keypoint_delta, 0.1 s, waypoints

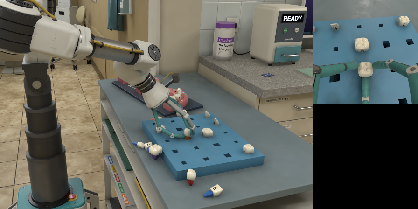R 106 472 949, 62 78 9, -22 28 -93, 31, tips 0 -24 199, 20 11 199, -16 8 199. Base. Camera 527, 1 37 93, 100 -2 0

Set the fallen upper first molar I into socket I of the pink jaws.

R503497500496504505492506495t500498500i503501500m498502500 B500499500
